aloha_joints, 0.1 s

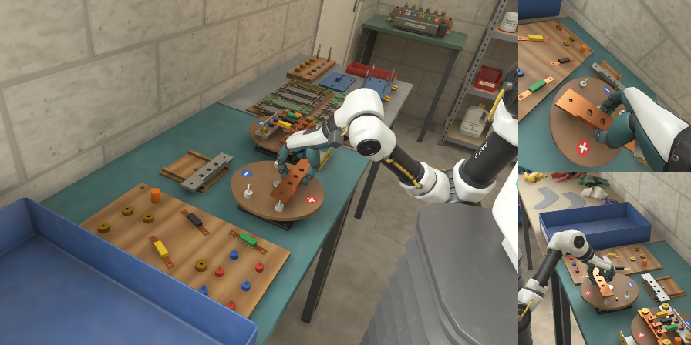R joints -8 23 138 5 -95 32, 358 -313 98, 0 0 -100, 94 -33 0, 34, tips 15 22 124, 23 71 126, 6 71 125, -10 42 56, -22 42 51. Torso joints 396. Base. Camera 401 437 598, 5 -83 -56, -98 -14 12
[-0.139, 0.400, 2.412, 0.085, -1.658, 0.557, 0.35, 0.015, 0.022, 0.124, 0.023, 0.071, 0.126, 0.006, 0.071, 0.125, -0.010, 0.042, 0.056, -0.022, 0.042, 0.051, 0.396, 0.000, 0.000, 0.000]

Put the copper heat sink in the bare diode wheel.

[-0.143, 0.405, 2.409, 0.089, -1.655, 0.561, 0.20, 0.018, 0.051, 0.115, 0.022, 0.055, 0.121, 0.006, 0.056, 0.120, -0.011, 0.043, 0.055, -0.022, 0.042, 0.051, 0.396, 0.000, 0.000, 0.000]
